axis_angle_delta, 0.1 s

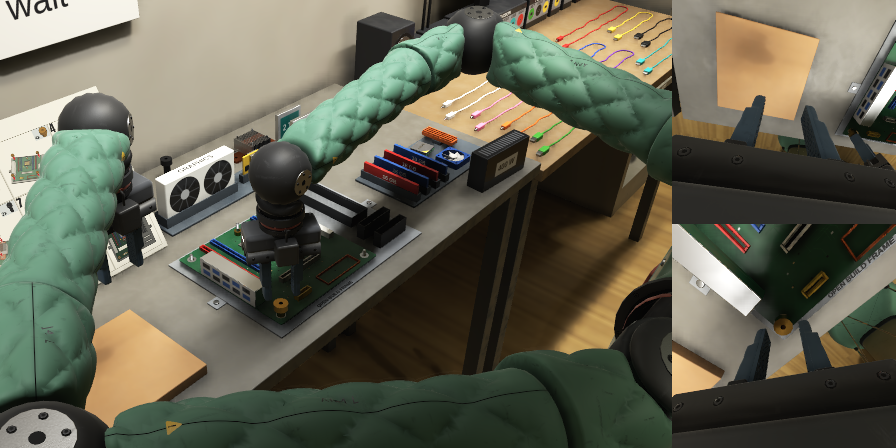R 640 137 66, 0 0 -100, -59 -81 0, 34. L 758 336 174, 0 0 -100, -6 -100 1, 42. Camera 50 830 823, 48 -67 -57, -80 -60 3

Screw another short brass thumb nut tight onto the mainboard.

right position: 0.9 -2.1 2.7; rotation: 0.00 -0.01 1.00 5.4
left position: 0.0 0.0 0.0
